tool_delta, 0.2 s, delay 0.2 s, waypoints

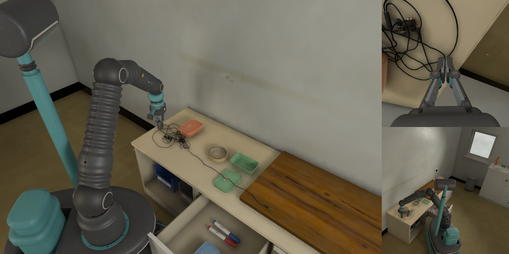R -197 858 1133, 0 100 0, -97 0 26, 1. Camera 1282, -3 61 79, 100 4 0

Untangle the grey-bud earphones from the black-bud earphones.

R484515501500500570499
